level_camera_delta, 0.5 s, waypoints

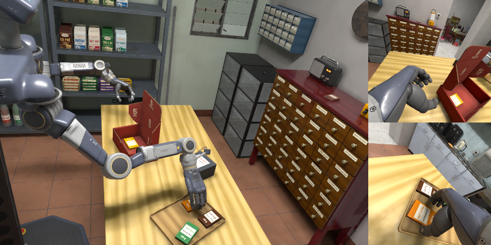R 175 866 833, 0 100 0, 52 0 -85, 66, tips 15 6 124, 21 87 126, 4 87 125, -12 87 121, -27 89 109. L -222 727 1385, 30 64 -70, -92 0 -39, 45, tips 15 -17 124, 21 -76 125, 4 -77 125, -13 -77 122, -27 -79 109. Base. Camera 1727, 8 51 86, 99 -15 0

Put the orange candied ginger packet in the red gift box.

R500521499500500500498t500503500i500498500m500498500r500498500l500499500 L499500501501500500499t500500500i500500500r500500500l500500500 B500500500
